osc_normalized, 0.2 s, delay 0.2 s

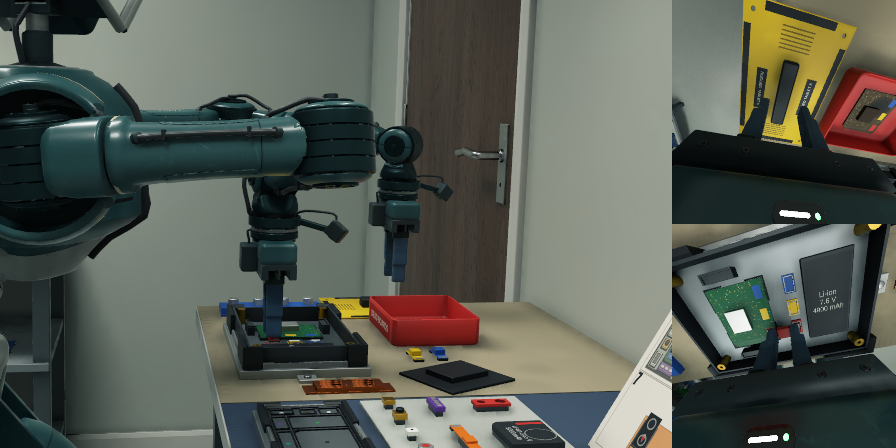R 332 2 39, 0 -1 -100, 1 -100 1, 18. L 566 260 62, -1 0 -100, 1 -100 0, 41. Base. Camera 160 -1318 371, 19 97 -14, 98 -19 3

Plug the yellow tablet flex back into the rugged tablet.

[0.000, 0.000, 0.022, 0.000, 0.000, 0.000, 0.51, 0.000, 0.000, 0.000, 0.000, 0.000, 0.000, 0.26, 0.000, 0.000, 0.000]
